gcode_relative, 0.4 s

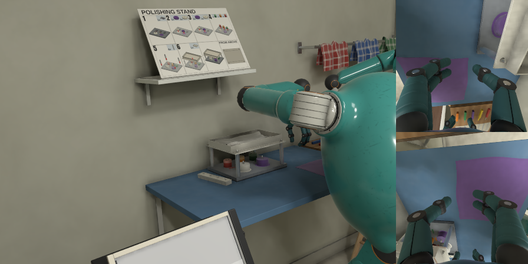R 458 -302 135, 12 0 -99, -99 -2 -12, 40, tips 0 -29 145, 12 28 147, -12 28 147. L 451 -98 137, 12 0 -99, 99 -1 12, 40, tips 0 29 146, 12 -28 146, -12 -28 147. Base. Camera -725 1092 558, 84 -50 -21, -52 -85 -7

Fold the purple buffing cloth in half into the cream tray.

T1 G91 G1 X7.3 Y-26.6 Z-45.5 A0.0 B4.5 C0.0 S39.9
T2 G91 G1 X6.1 Y-29.5 Z-45.1 A-0.4 B4.6 C-0.5 S40.1
